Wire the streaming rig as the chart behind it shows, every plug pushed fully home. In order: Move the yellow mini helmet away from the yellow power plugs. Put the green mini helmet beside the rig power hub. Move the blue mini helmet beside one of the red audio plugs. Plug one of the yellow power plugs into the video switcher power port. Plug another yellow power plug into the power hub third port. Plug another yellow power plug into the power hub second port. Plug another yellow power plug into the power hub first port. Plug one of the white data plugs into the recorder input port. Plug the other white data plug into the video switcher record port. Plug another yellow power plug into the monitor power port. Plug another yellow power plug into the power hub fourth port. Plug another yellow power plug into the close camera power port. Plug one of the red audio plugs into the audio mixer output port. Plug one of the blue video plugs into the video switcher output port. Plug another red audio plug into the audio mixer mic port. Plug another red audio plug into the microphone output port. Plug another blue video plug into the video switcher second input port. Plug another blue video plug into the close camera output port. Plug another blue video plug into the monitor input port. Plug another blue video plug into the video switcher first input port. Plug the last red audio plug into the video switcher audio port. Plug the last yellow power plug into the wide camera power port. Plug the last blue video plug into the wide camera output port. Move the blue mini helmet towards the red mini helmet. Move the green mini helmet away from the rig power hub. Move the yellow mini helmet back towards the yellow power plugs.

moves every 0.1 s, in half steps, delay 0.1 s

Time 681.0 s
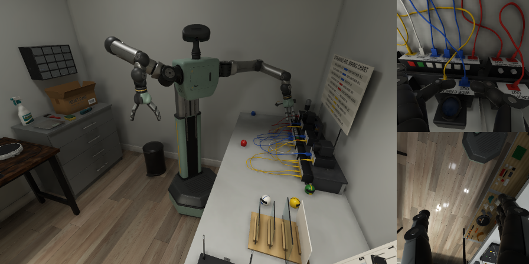C528 R424605497500600500599500511126t500425645i523574647m500574647r477574647e377515552 L679650597528594483537505593024t500522629i523399630m500480631r477398629e624564673

Lt500537517i500521514m500458516r500522514
Lt500546510i500524514m500454509r500523514
Lr500518509
Lt500522498m500484498
Lt500510498
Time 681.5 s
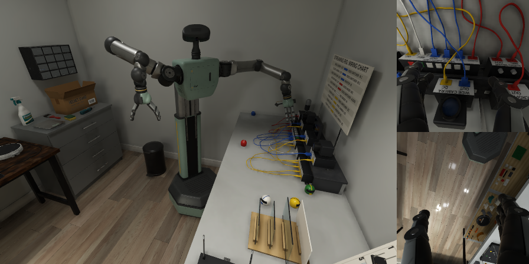C528 R424605497500600500599500511126t500425645i523574647m500574647r477574647e377515552 L679650597528594483537505593117t500566647i523422645m500432648r477421645e624564673

hold
L496498505t500499499i500503500m500502500r500502500
L485498528t500494499i500506500m500506500r500506500
L474498553t500491500i500509500m500509500r500508500
Re502500496 L464498577492502496500t500490500i500510500m500510500r500510500e445500584
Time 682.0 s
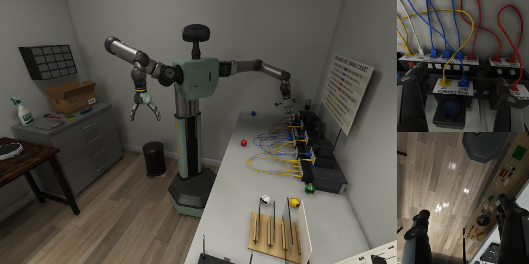C528 R424605497500600500599500511126t500425645i523574647m500574647r477574647e377515552 L678650599528595483537505593125t500572645i523429646m500430647r477428647e623564675

L458498592485504493500t500490500i500511500m500510500r500510500e418502608
L452500601482508496500t500492500i500511500m500510500r500511500e399502607
L452502601483512500500t500494500i500511500m500511500r500511500e397498594
L455500599496514505500t500494500i500511500m500511500r500511500e419492566
L456498596511516512500t500494499i500511500m500511500r500511500e447484536
